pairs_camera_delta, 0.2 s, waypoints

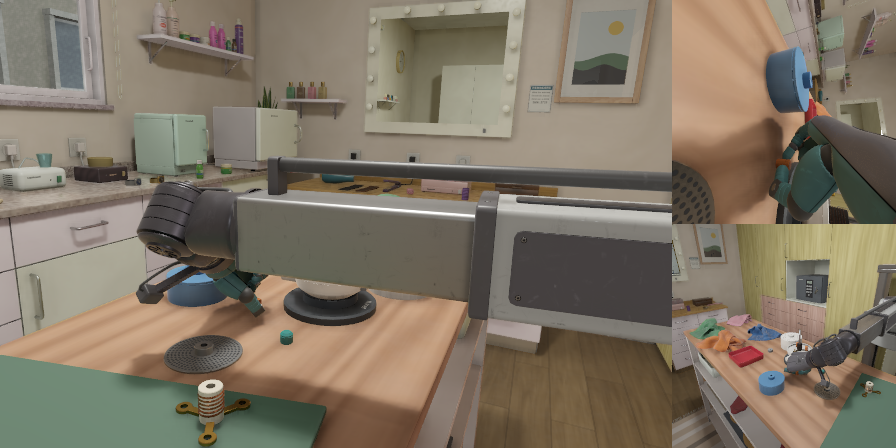R -113 127 695, 56 74 37, -29 -24 93, 0, tips 18 35 104, 19 60 105, 7 33 77, -8 30 69, -17 31 61. Base. Camera 284, 3 -98 -22

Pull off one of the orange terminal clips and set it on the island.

position x=+0 y=+0 z=+0 thumb thumb_x=+0 thumb_y=-1 thumb_z=+0 index index_x=+0 index_y=+1 index_z=+0 middle middle_x=+0 middle_y=+0 middle_z=+0 ring ring_x=-1 ring_y=+0 ring_z=+0 little little_x=+1 little_y=+0 little_z=+0 | base forward=+0 left=+0 turn_left=+0.0
